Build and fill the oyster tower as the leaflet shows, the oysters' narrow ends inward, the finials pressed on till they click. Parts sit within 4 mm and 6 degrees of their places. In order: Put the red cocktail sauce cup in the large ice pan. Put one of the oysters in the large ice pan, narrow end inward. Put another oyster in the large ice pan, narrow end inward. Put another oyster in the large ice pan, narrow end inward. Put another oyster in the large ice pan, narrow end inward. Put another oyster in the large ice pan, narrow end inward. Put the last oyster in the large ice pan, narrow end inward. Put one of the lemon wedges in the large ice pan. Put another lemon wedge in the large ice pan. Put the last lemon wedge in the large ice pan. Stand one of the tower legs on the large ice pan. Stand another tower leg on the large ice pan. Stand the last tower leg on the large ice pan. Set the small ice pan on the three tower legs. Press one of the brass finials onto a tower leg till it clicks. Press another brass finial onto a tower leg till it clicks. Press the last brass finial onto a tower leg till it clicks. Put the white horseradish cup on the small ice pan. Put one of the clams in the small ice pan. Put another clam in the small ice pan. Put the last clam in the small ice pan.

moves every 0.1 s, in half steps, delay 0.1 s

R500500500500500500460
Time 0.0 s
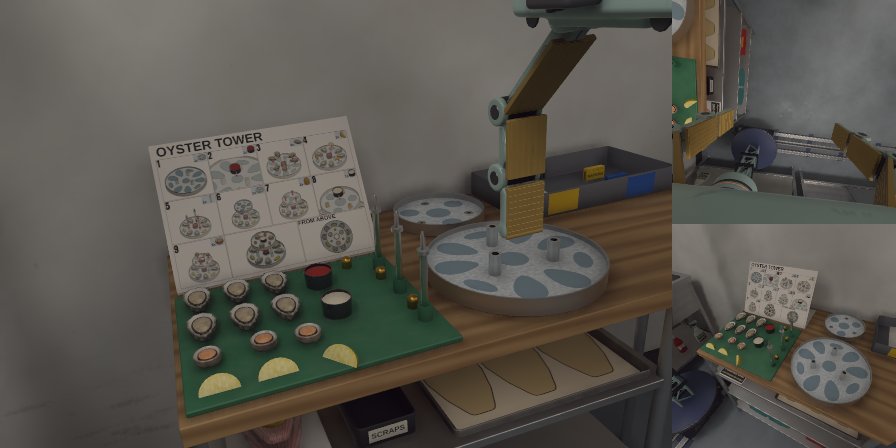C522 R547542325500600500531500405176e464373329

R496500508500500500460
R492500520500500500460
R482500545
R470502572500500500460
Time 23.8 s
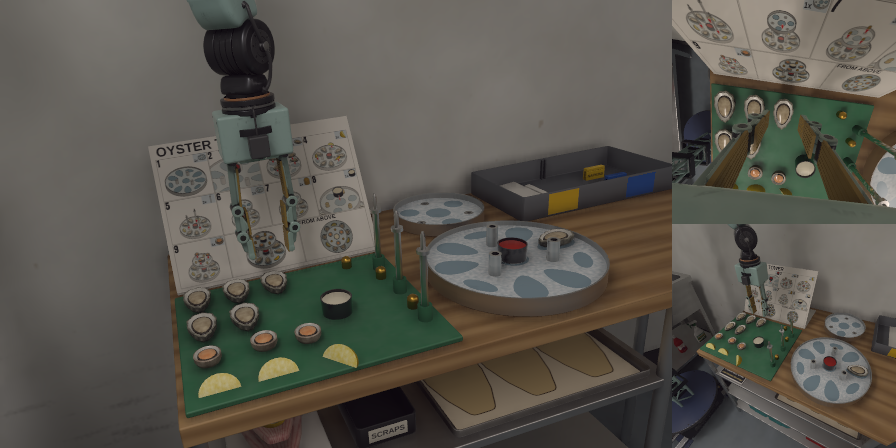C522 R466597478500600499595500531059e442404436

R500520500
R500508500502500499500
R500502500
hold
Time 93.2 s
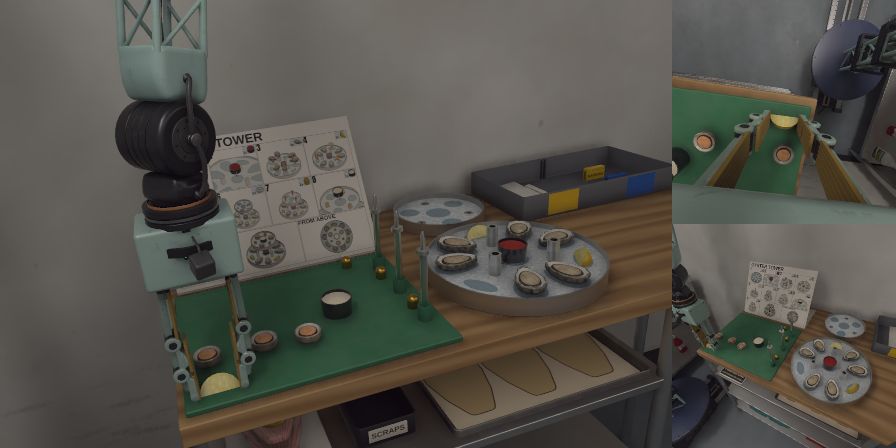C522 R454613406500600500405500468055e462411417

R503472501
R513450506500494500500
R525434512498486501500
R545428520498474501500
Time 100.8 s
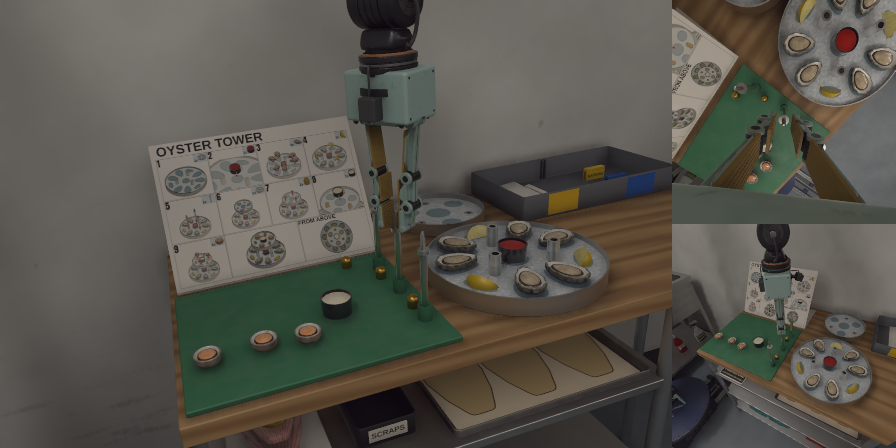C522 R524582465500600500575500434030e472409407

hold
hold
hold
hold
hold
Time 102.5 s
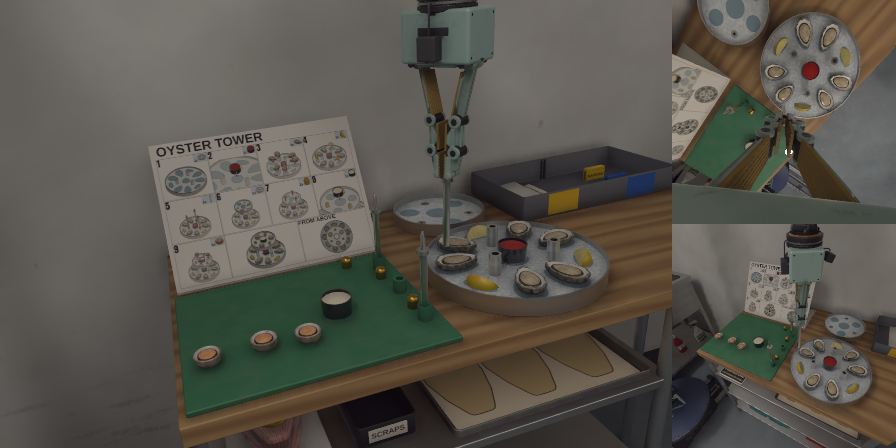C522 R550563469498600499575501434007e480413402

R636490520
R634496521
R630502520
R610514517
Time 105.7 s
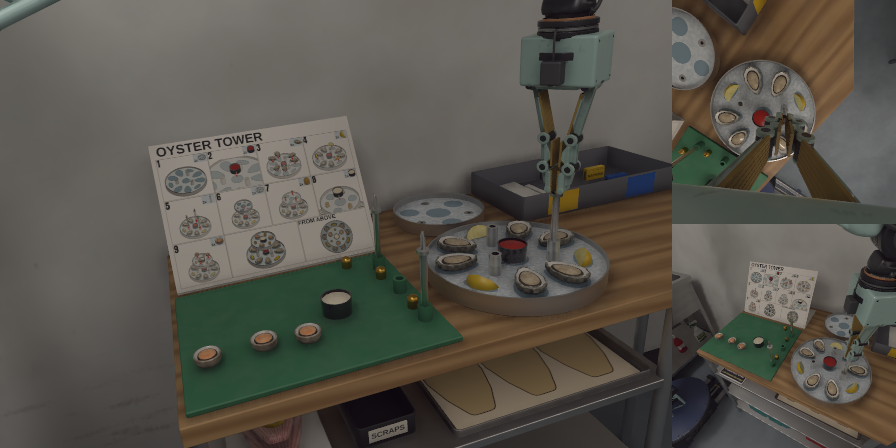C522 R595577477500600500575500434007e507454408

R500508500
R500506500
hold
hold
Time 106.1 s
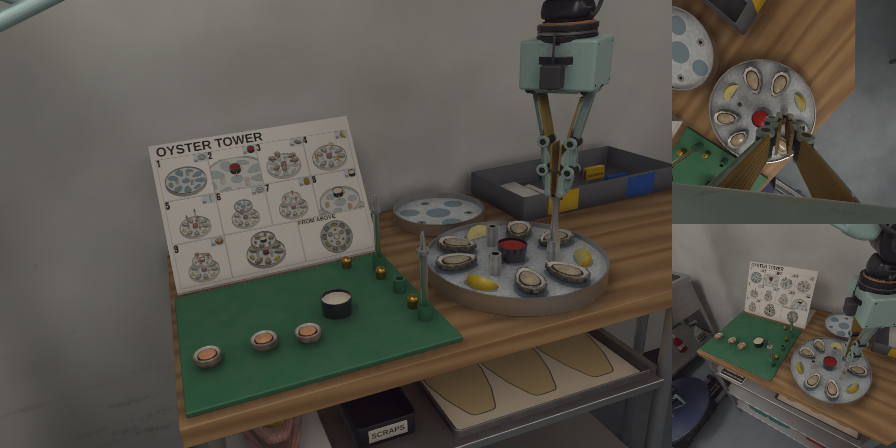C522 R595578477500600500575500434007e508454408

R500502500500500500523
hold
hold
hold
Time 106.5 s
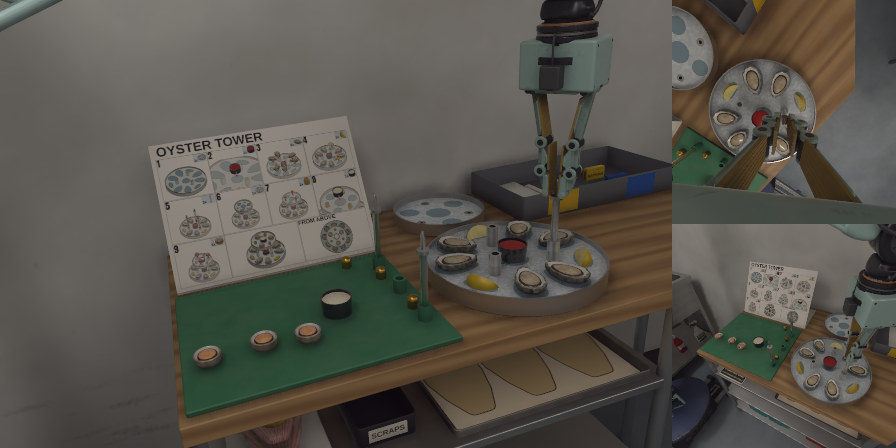C522 R595579477500600500575500434028e508454408

hold
hold
R500492500
R500478500
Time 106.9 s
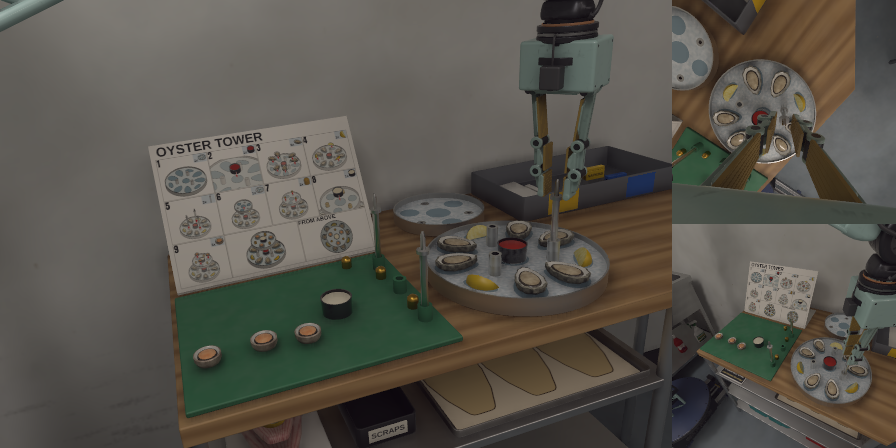C522 R595578477500600500575500434030e508454408

R497452497
R490422495
R474400486
R451392475
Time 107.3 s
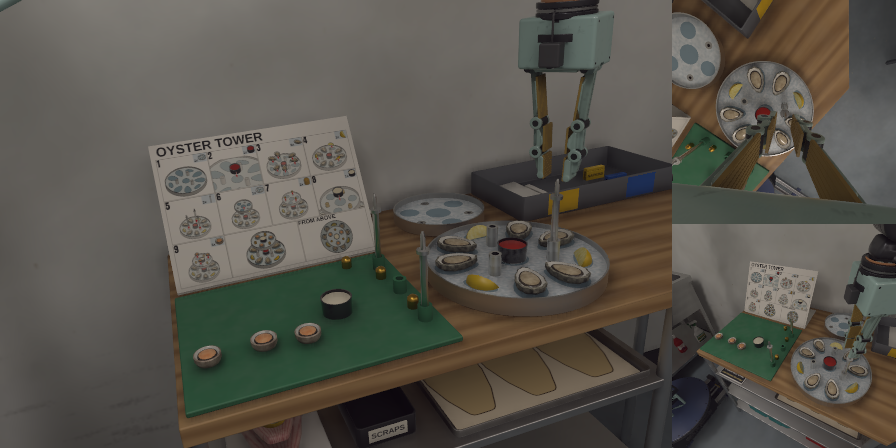C522 R594567476501600501575500434030e506448406

R427410462499500503500
R411438453
R400466444
R390490439
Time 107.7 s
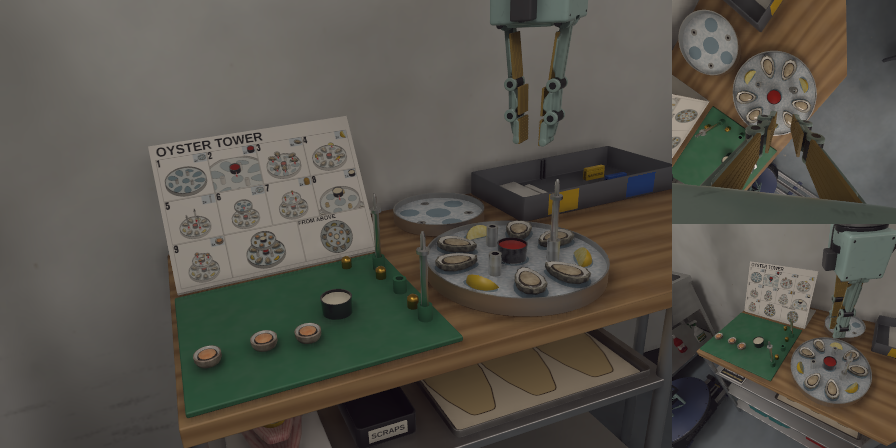C522 R579551468501600501575500434030e494424399

R384508435
R382528435
R383540437
R386550440
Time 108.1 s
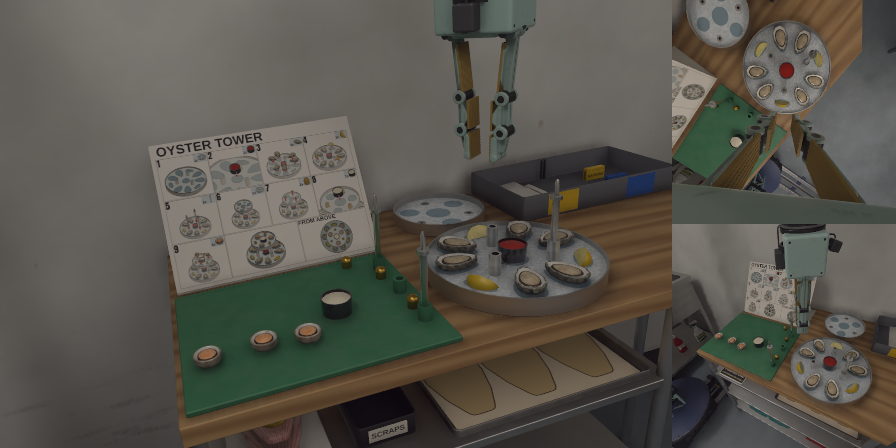C522 R556554454502600502575500434030e481404391

R395556443
R413556450
R431554461
R455546475
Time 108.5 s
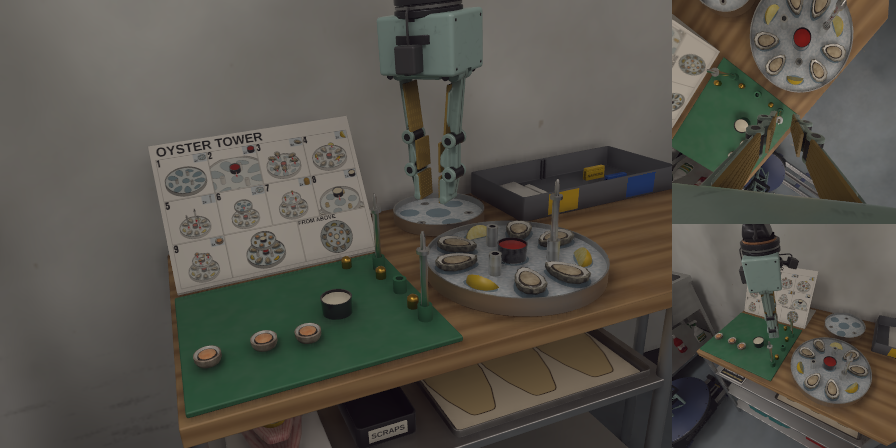C522 R536564443502600501575500434030e473396388

R475536488
R490522497
R497512499
hold
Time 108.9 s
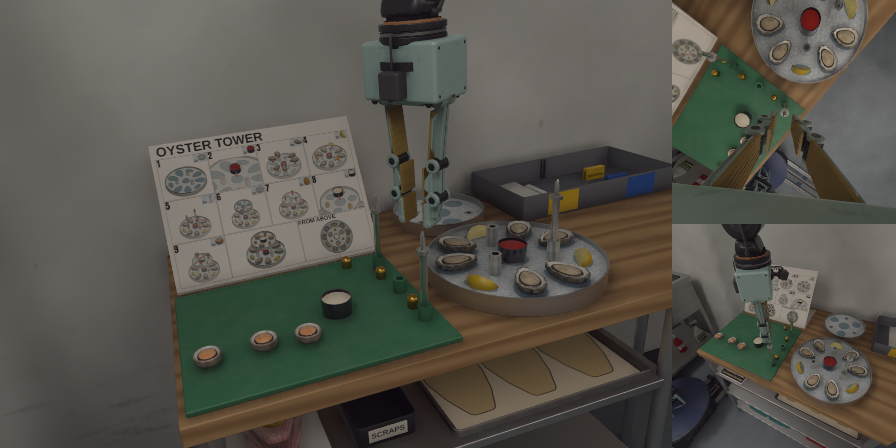C522 R531571441500600500575500434030e473397389

hold
hold
R501510502
R503524503
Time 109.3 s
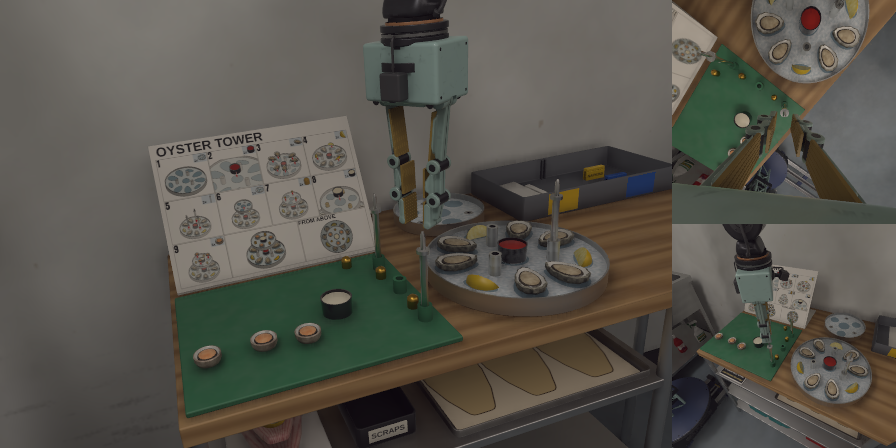C522 R531571441500600500575500434030e473397389

R505540502
R504548501
R503542501
R500528500
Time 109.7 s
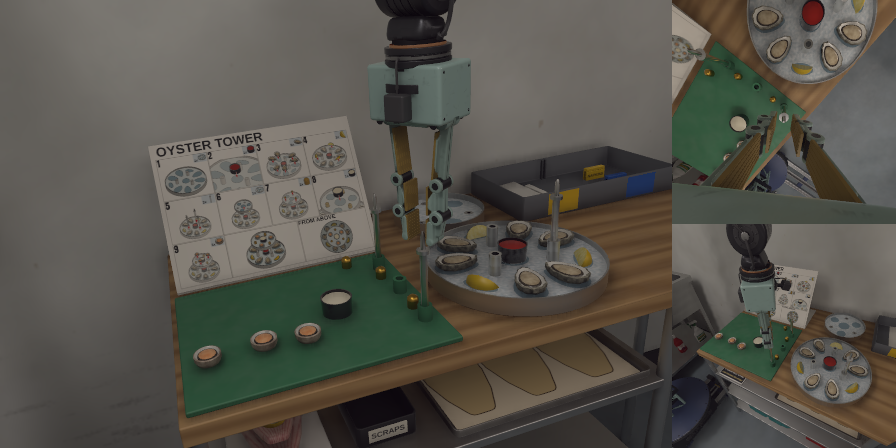C522 R532579441499600500575500434030e477402392

R500514500
R500506500
hold
hold
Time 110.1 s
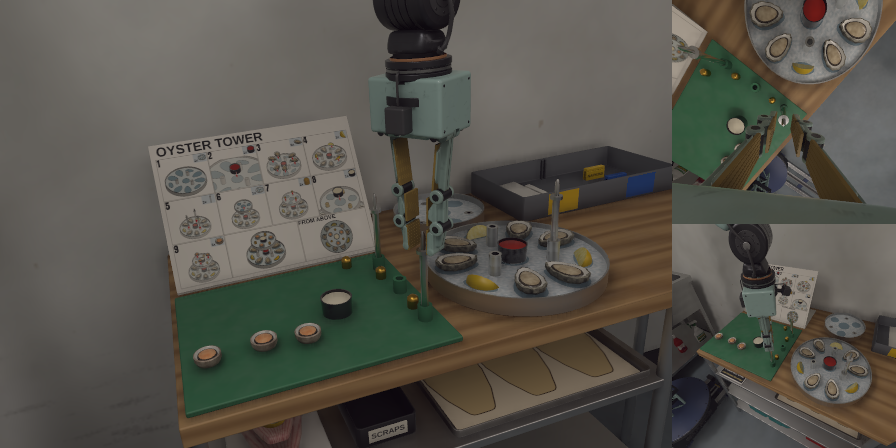C522 R532582441500600500575500434030e478404394

hold
R500500500500500500470
hold
hold
hold
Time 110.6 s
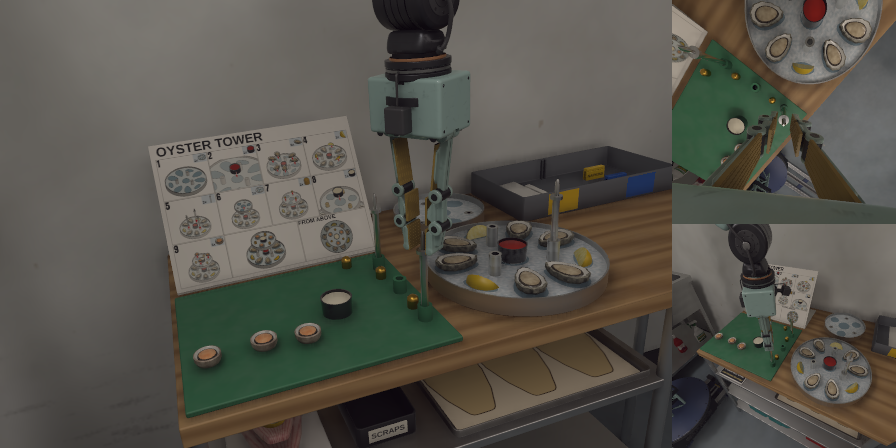C522 R532582441500600500575500434021e478404394

hold
hold
hold
hold
R500492500
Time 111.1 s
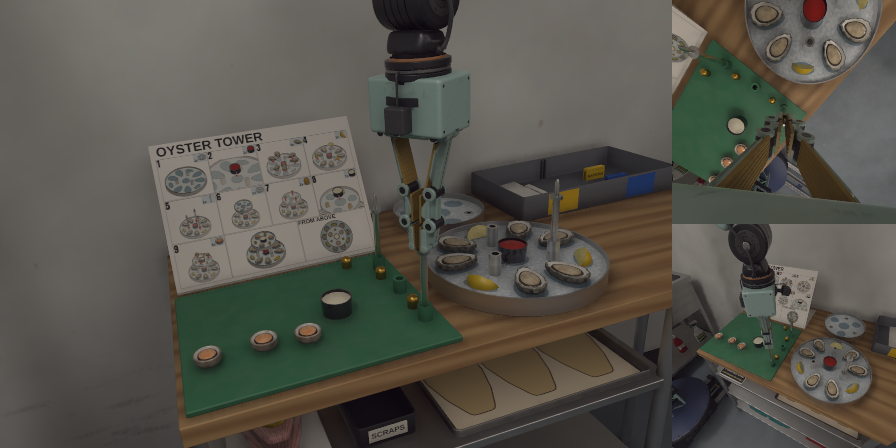C522 R532582441500600500575500434007e478404394

R500478500
R500452500
R500424500
R512410509
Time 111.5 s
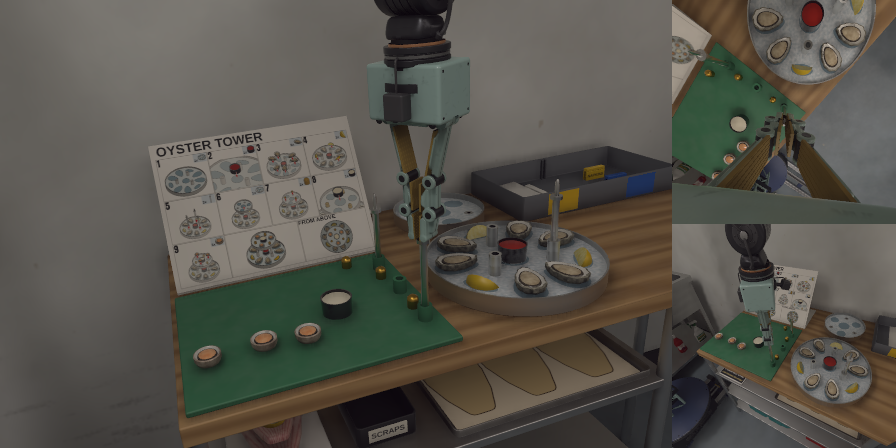C522 R532576441500600500575500434007e476401392

R532414525
R563436546
R591460566
R608484579
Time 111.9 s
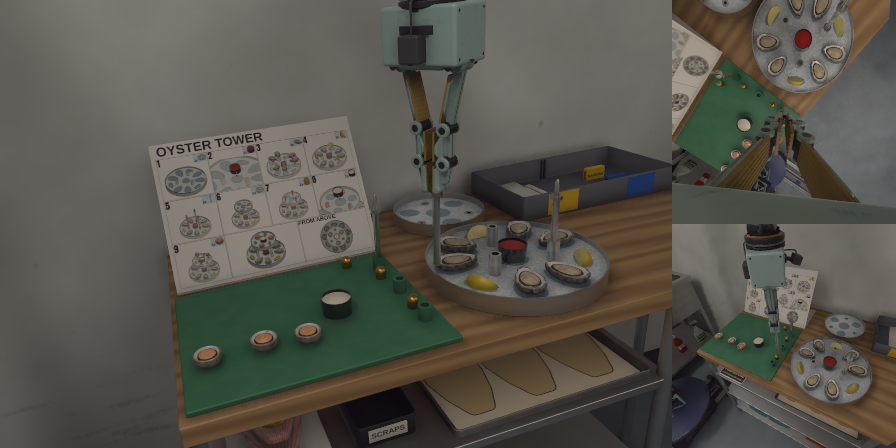C522 R540559448499600500575500434007e473396388

R611504582
R600520573
R583530560
R557534541
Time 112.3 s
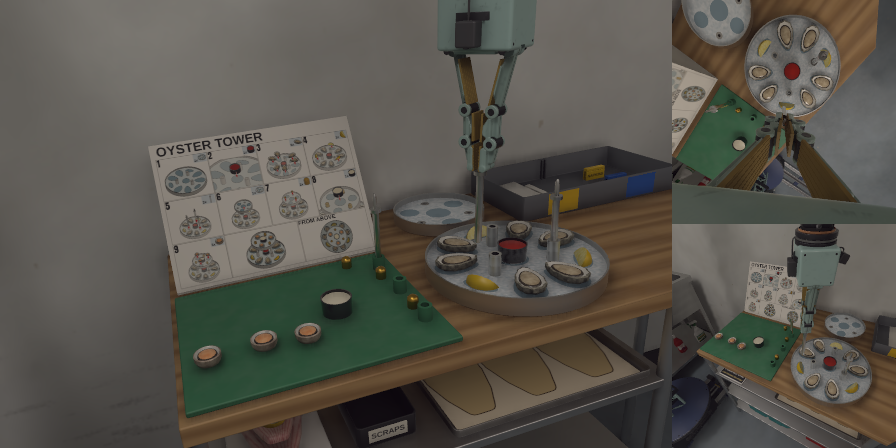C522 R561560463497600498575501434007e485413397

R531534521
R513528506
R504518501
hold
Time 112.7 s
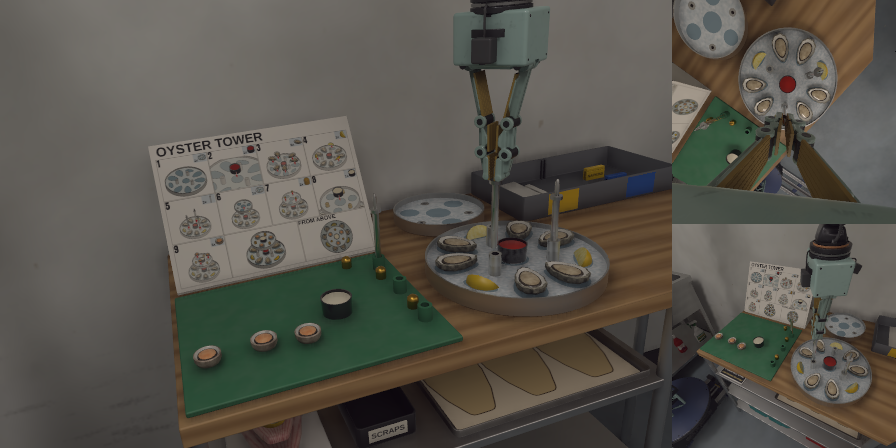C522 R566566467499600500575500434007e490421401

R500502500
hold
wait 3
R500504500
R500508500
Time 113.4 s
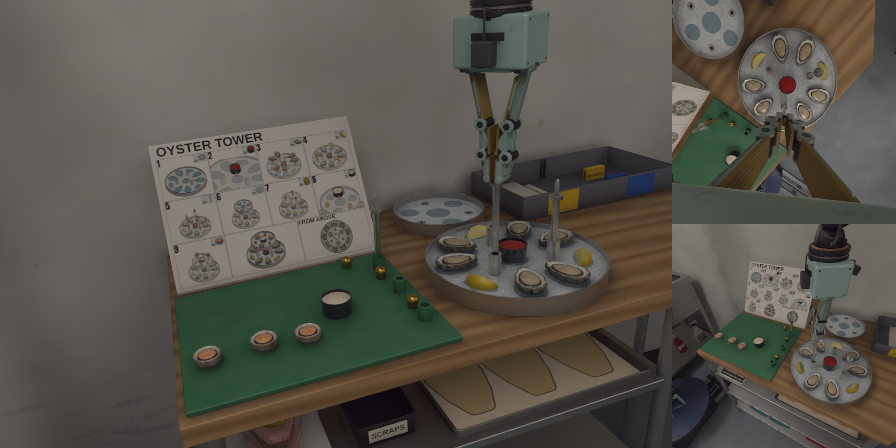C522 R567567467500600500575500434007e490421401

R500510500
R499510498
R499510498
R500512500
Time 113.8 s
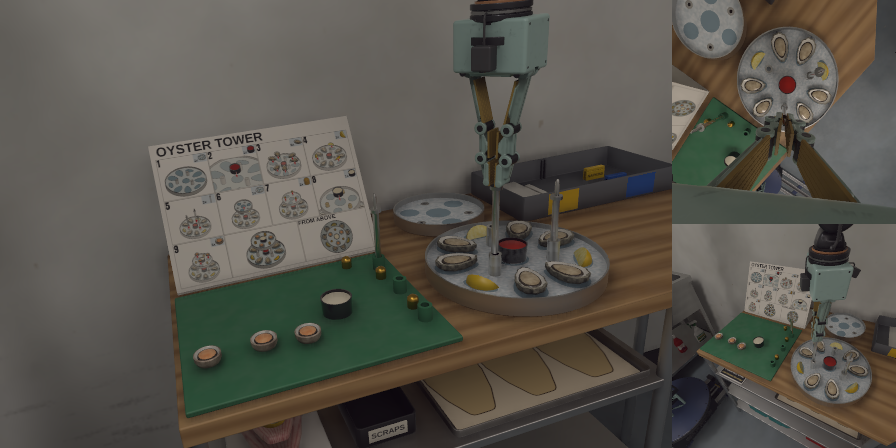C522 R566569467500600500575500434007e490422402

R500512500
R500512500
R500512500
R500512500
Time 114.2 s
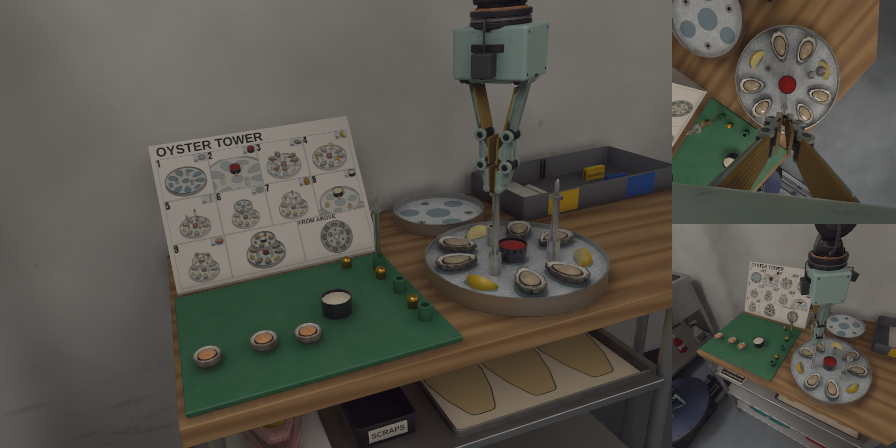C522 R567571467500600500575500434007e491423402

R500512500
R500510500
R500510500
R500510500
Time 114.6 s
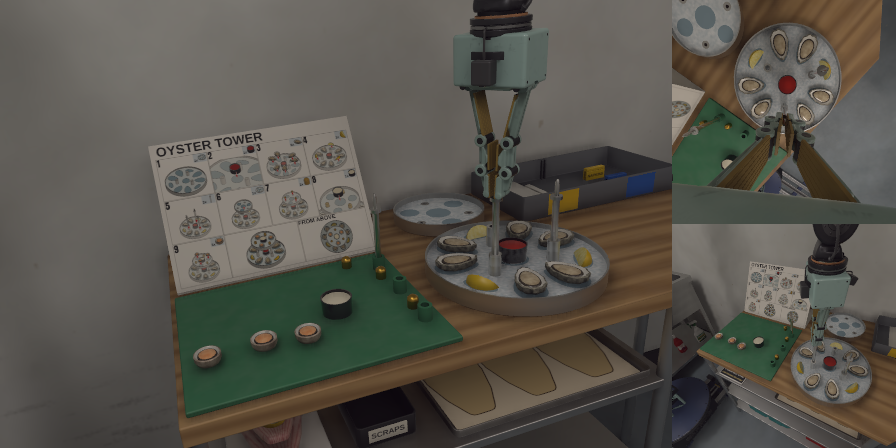C522 R567573467500600500575500434007e492424403

R500512500
R500512500
R500512500
R500512500
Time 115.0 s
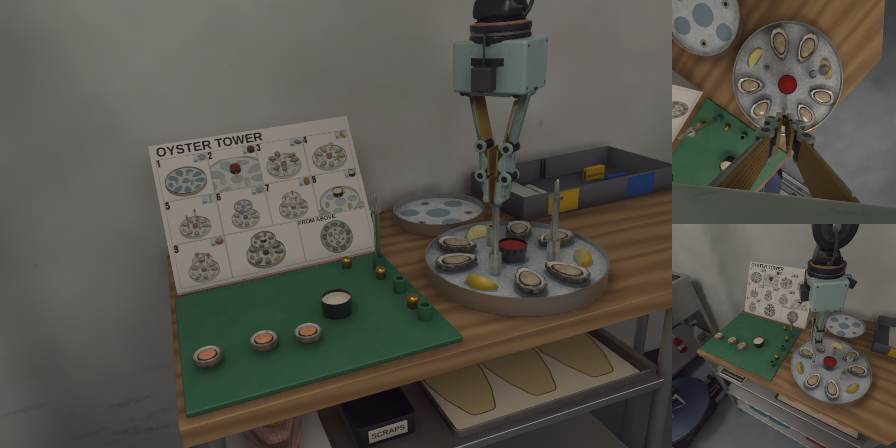C522 R567576467500600500575500434007e492426403

R500510500
R500510500
R500506500
hold
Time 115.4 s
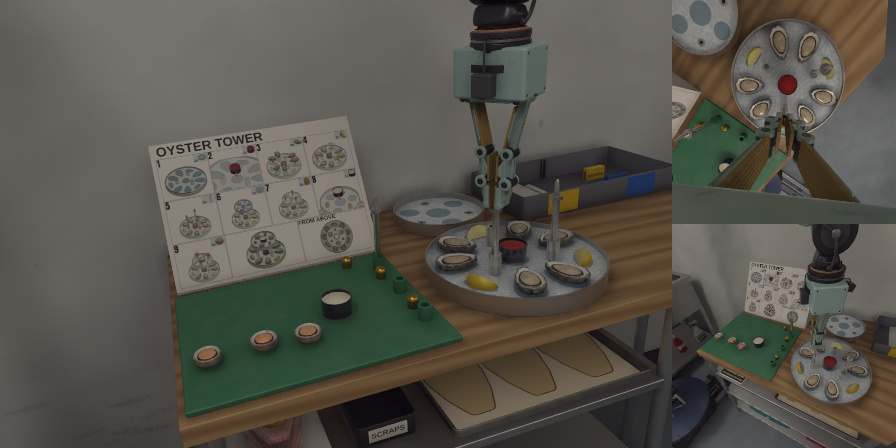C522 R567578467500600500575500434007e493427404

hold
R500500500500500500523
hold
hold
hold
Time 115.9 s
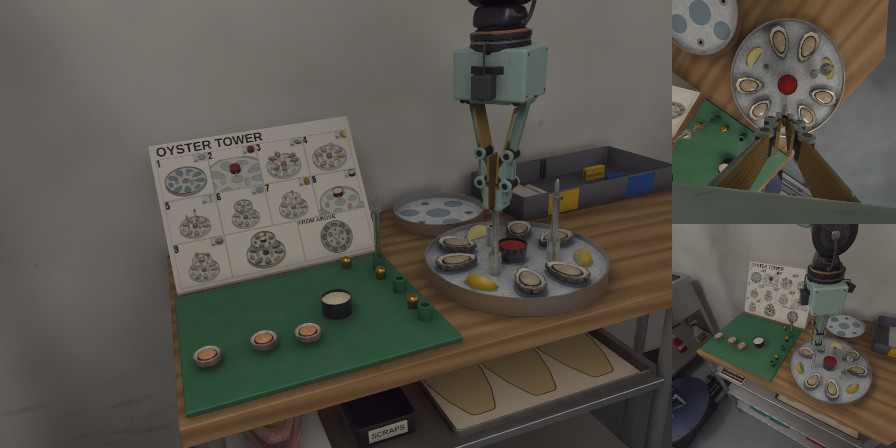C522 R567578467500600500575500434015e493427404

hold
hold
R500494500
R500480500
R496452501
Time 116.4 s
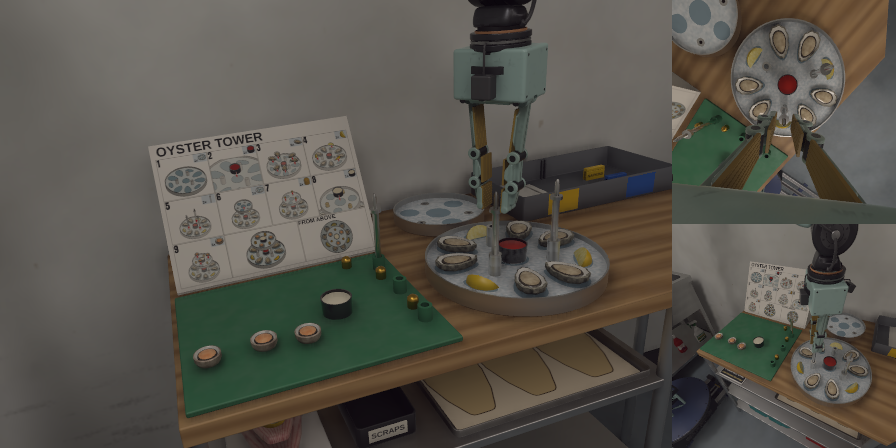C522 R567578467500600500575500434030e493427404

R492422503
R480400509
R460394518
R434412530
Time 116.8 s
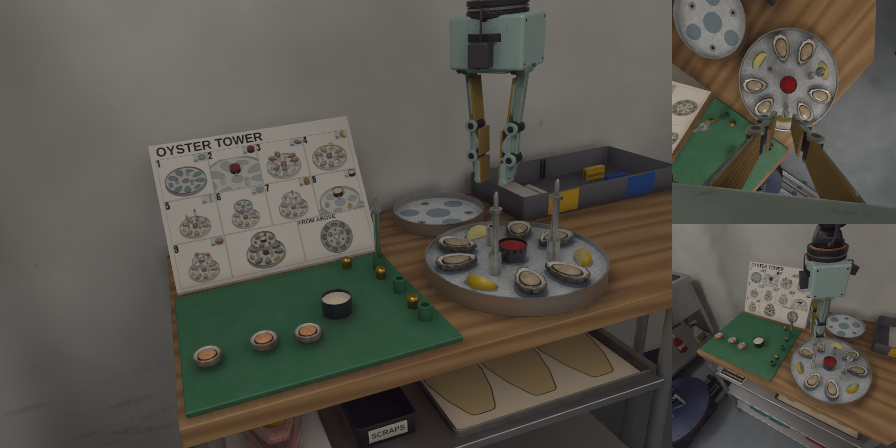C522 R565564468500600501575500434030e488419401

R408442541
R393482546
R384514551
R384540551
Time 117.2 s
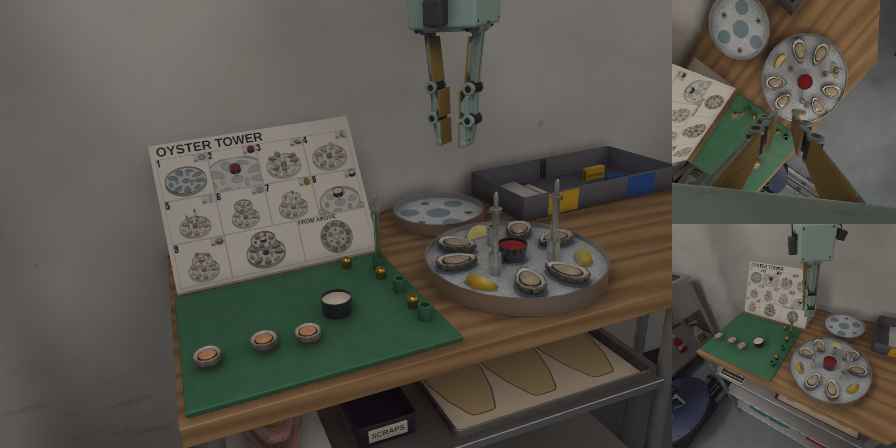C522 R548551475501600501575500434030e475408402

R388554548
R400562541
R417560535
R439552526
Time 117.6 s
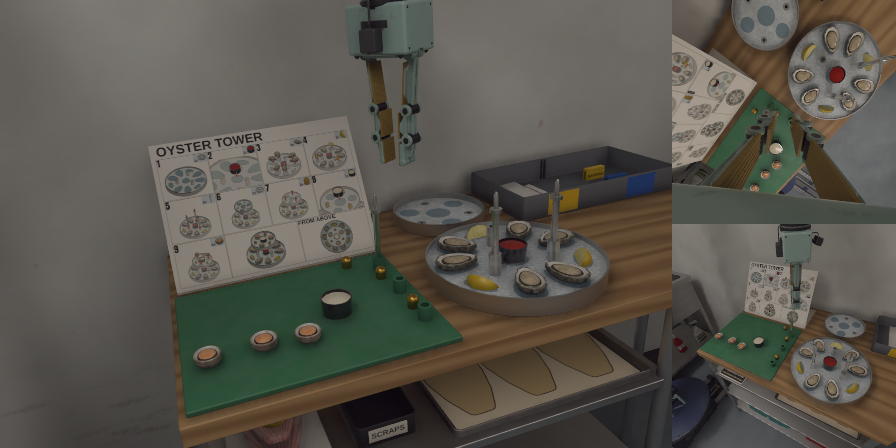C522 R525561485501600500575499434030e465407410

R464542517
R483530506
R494518502
R498508501
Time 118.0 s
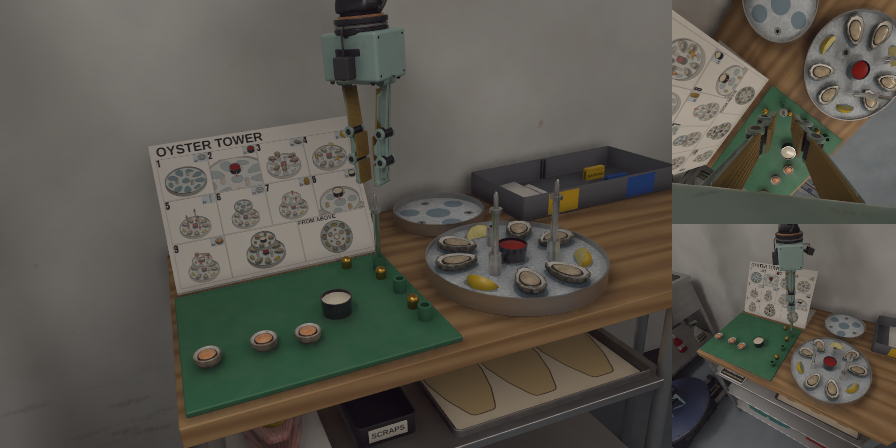C522 R516570488501600500575499434030e462410415

hold
hold
hold
R503510501
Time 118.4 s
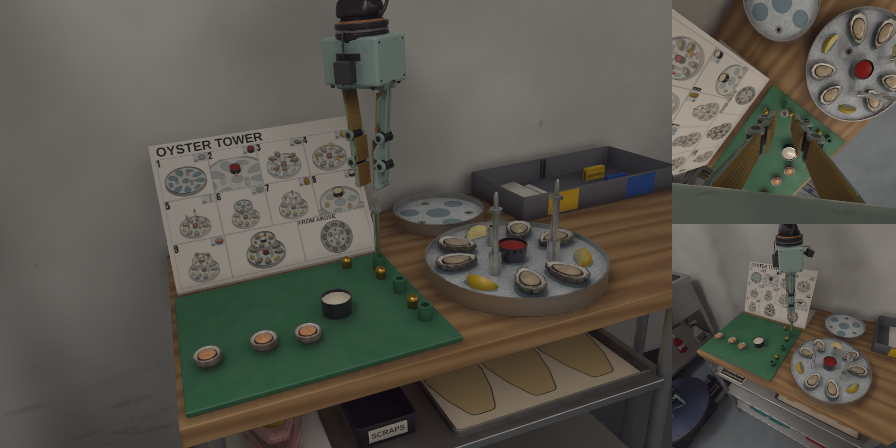C522 R516571488500600500575500434030e462410416

R503524503
R503540503
R503546501
R502540499
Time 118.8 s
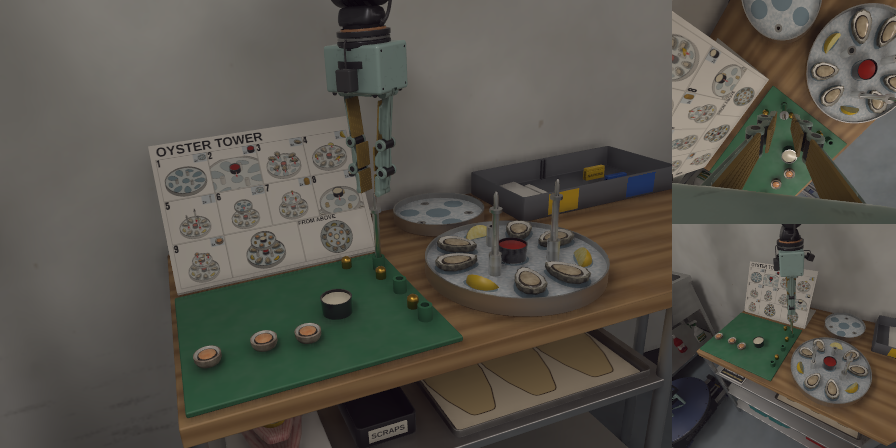C522 R516576489499600500575500434030e464413417

R500530500
R500514500
R500506500
hold
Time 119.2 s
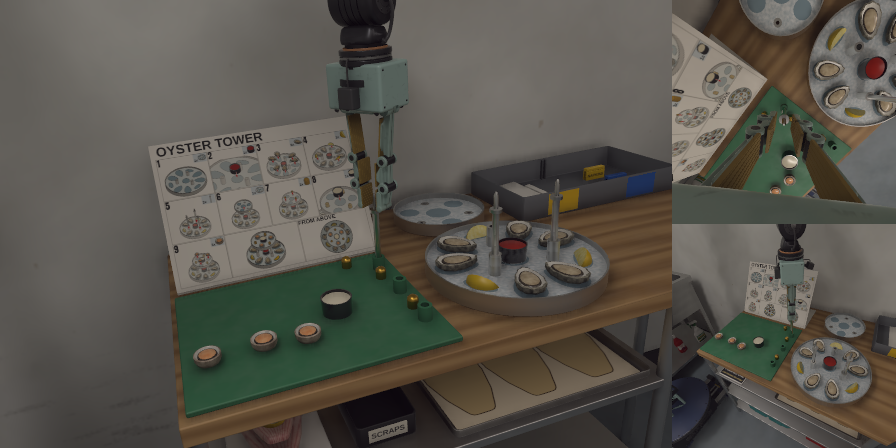C522 R516582489500600500575500434030e466417419

hold
R500500500500500500470
hold
hold
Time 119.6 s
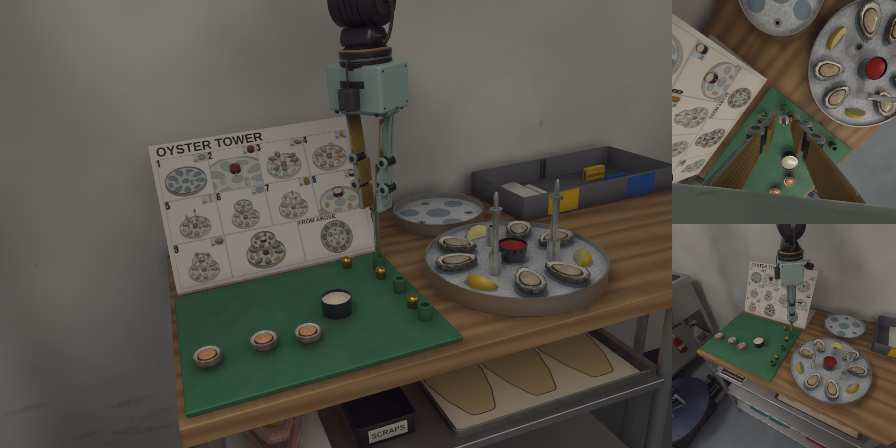C522 R516582489500600500575500434024e466417419

hold
hold
hold
R500498500
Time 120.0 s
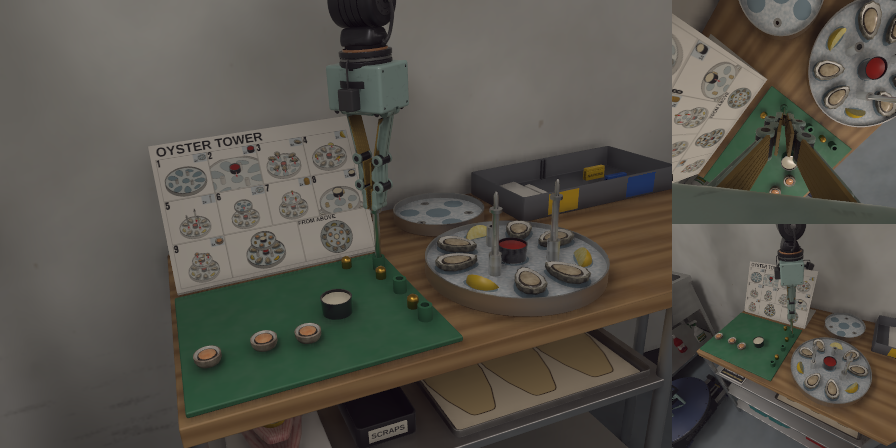C522 R516582489500600500575500434007e466417419

R500486500
R500468500
R500438500
R504418501
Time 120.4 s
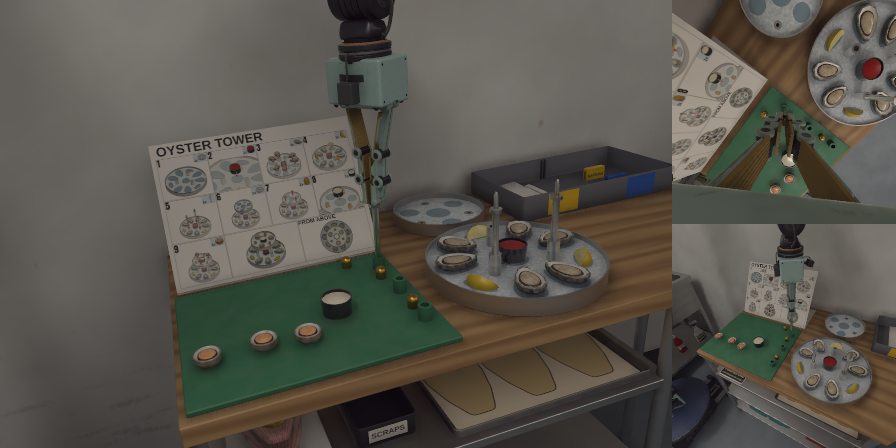C522 R516578489500600500575500434007e465415418

R527416503
R556430508
R593454512
R622472515
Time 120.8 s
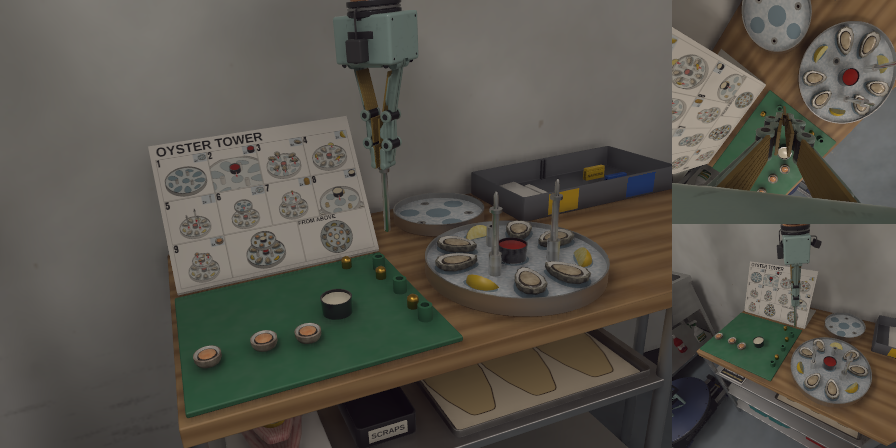C522 R524562490500600500575500434007e464409413

R638490517
R642504518
R638512517
R629520516
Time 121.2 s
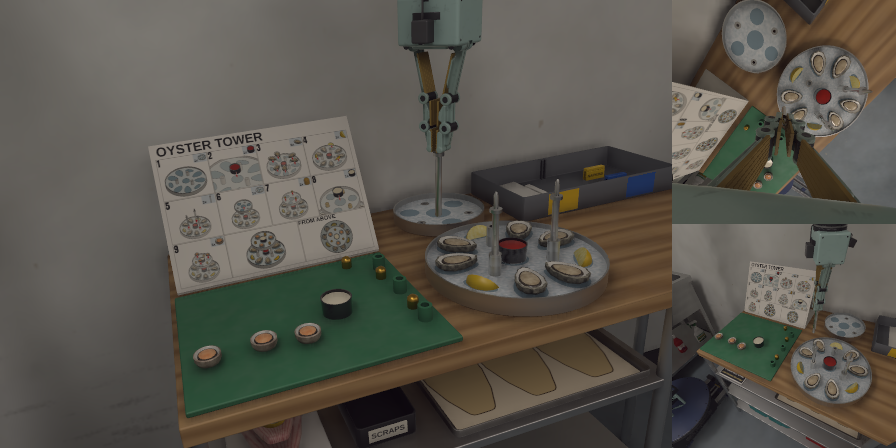C522 R551559494497600499575501434007e478423415

R608522513
R584524511
R553526507
R527526503
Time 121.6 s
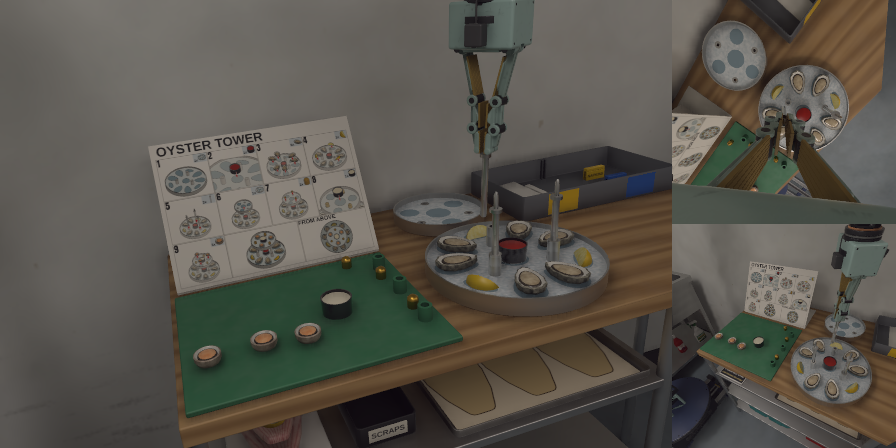C522 R571563497498600499575501434007e492442417

R509520501
R502512499
R500506500
hold
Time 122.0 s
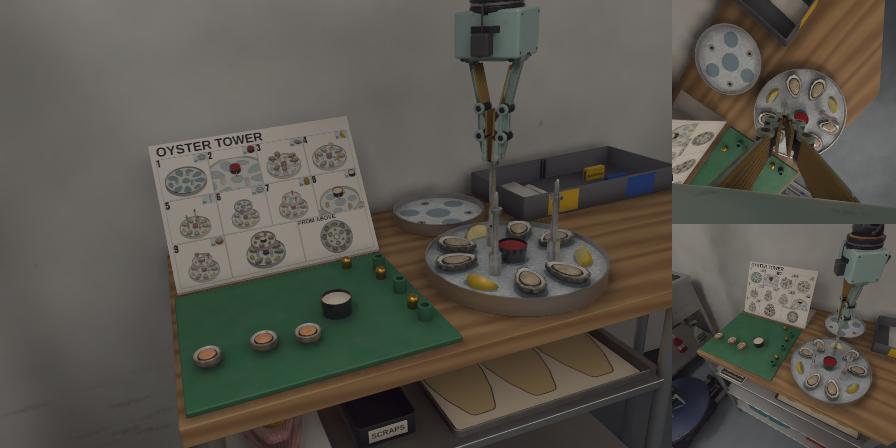C522 R573566497500600500575500434007e493445418

hold
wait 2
R500504500
R502506499
R502510499
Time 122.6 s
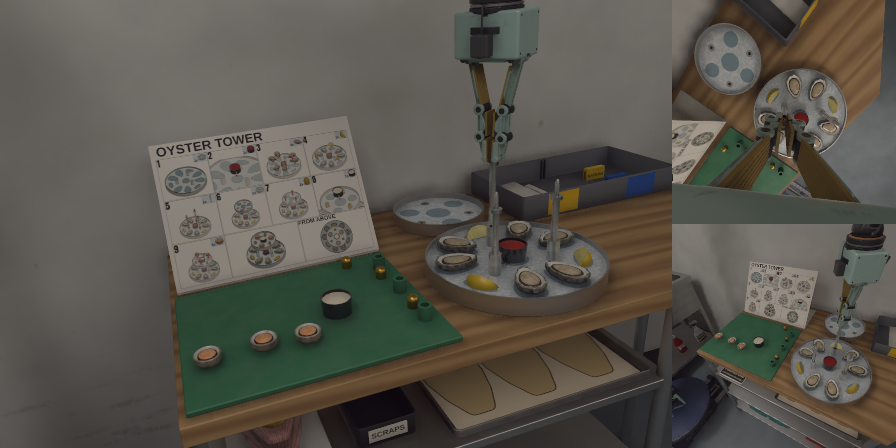C522 R573567497500600500575500434007e493445418

R500510500
R500512500
R500510500
R500510500
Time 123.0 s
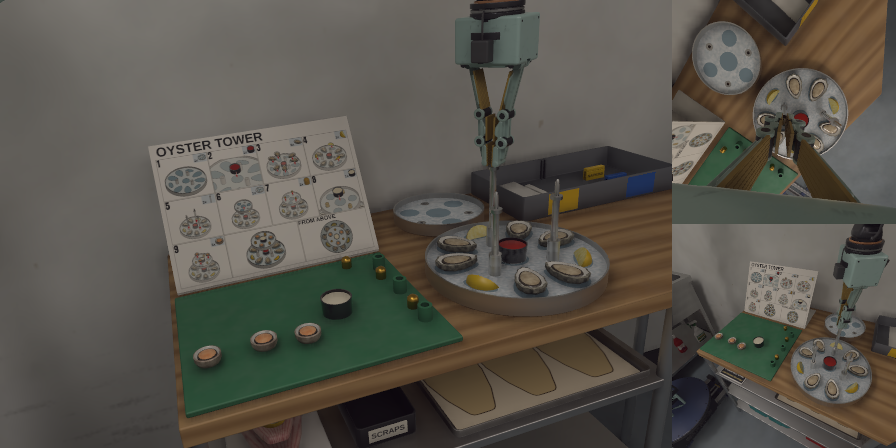C522 R573569497500600500575500434007e494446418

R500510500
R500512500
R500512500
R500512500
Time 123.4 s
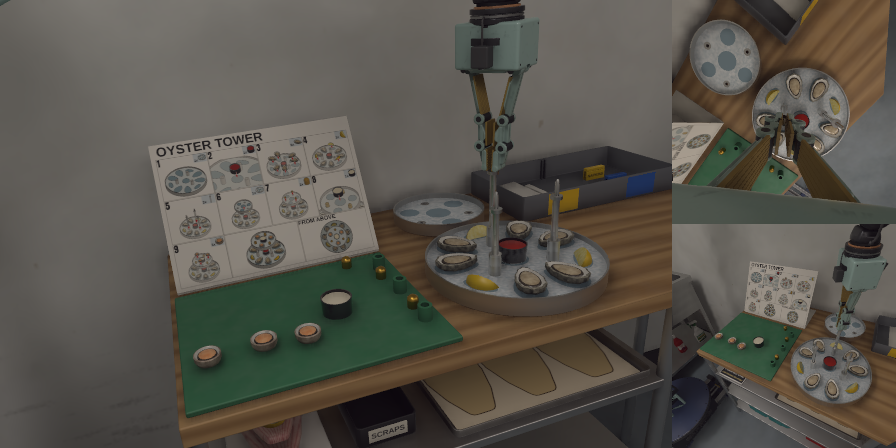C522 R573572497500600500575500434007e494447419

R500512500
R500512500
R499512498
R499512498
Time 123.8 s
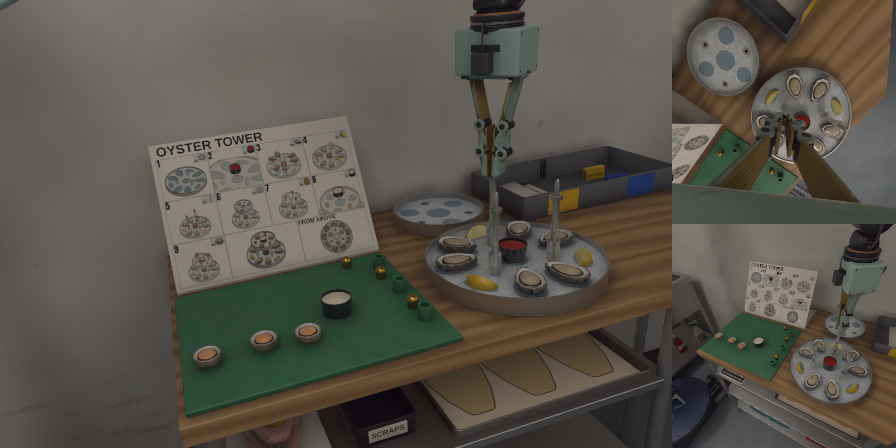C522 R573574497500600500575500434007e494448419

R500512500
R500512500
R500512500
R500512500
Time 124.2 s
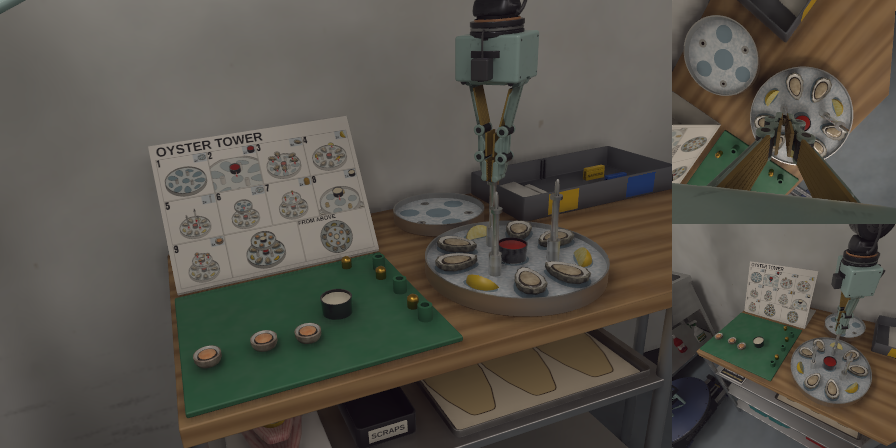C522 R573576497500600500575500434007e495449419

R500510500
hold
hold
hold
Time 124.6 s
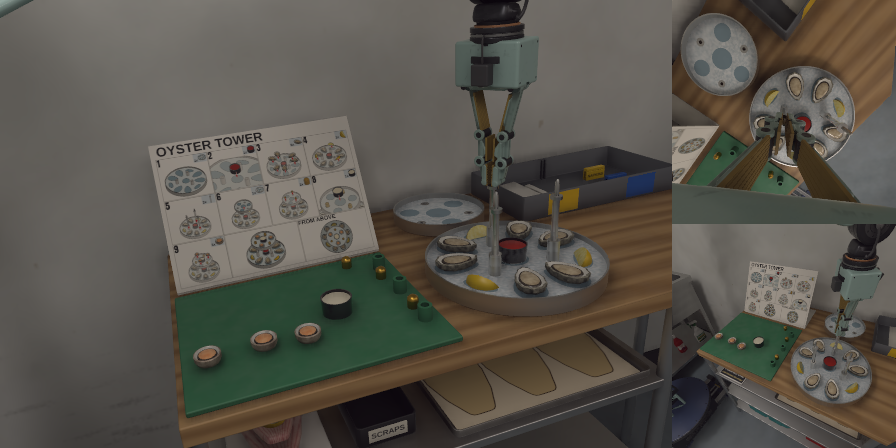C522 R573578497500600500575500434007e495450420

R500502500500500500523
hold
hold
R500500500
hold
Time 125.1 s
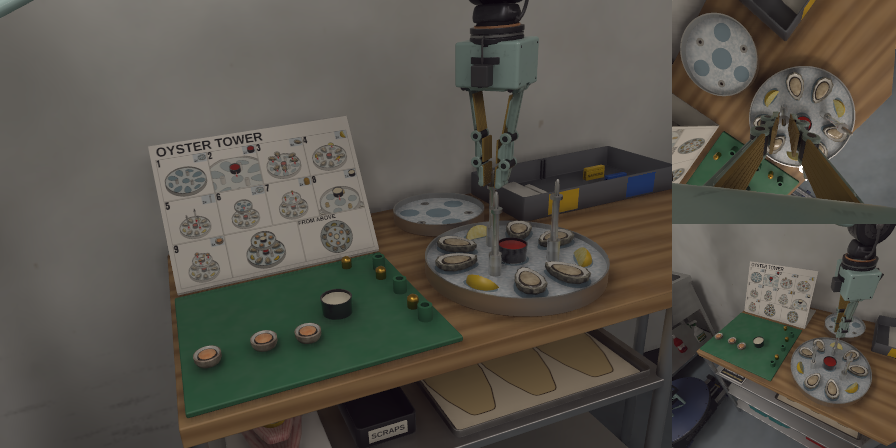C522 R573579497500600500575500434027e495450420

hold
R500492500
R500480500
R499454503499496498500
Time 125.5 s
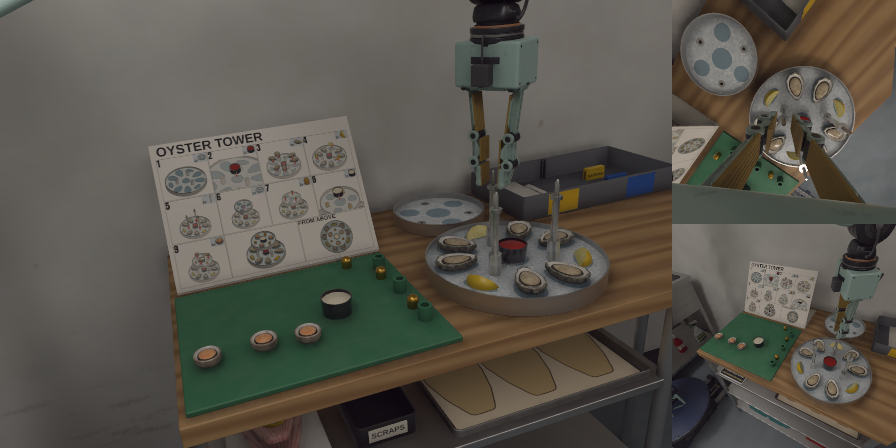C522 R573578497500600500575500434030e495450419

R496426506499492498500
R488410513496480495500
R479414520493464492500
R470442530492446488500
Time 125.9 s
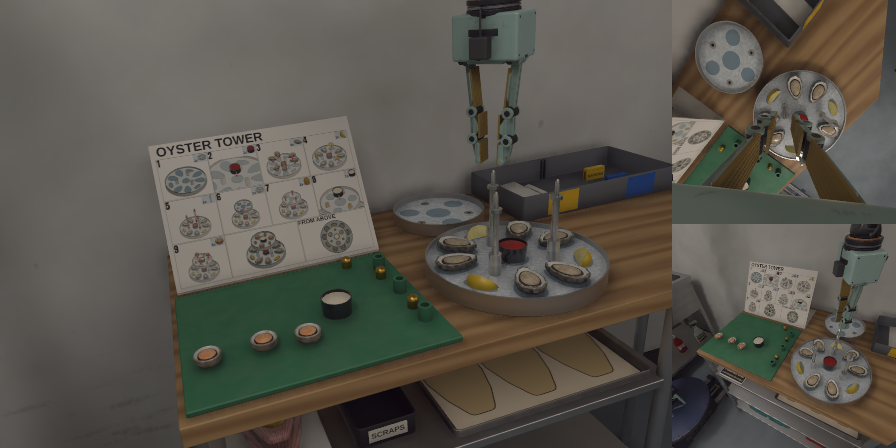C522 R572562498502600499581498441030e490441419

R466474535491434486500
R463504539492428484500
R463524540495428480500
R463538539499428479500
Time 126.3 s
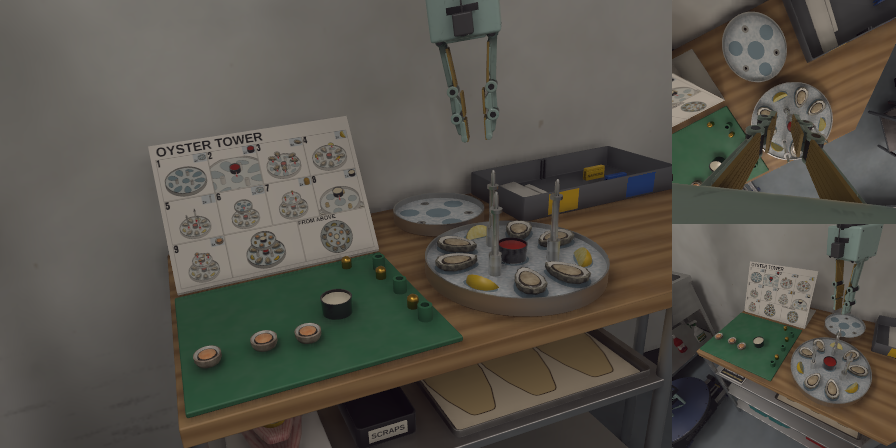C522 R565559506514599498598486485030e479434423

R463546539502430480500
R463556540504430482500
R465562538507432483500
R464568536509432484500
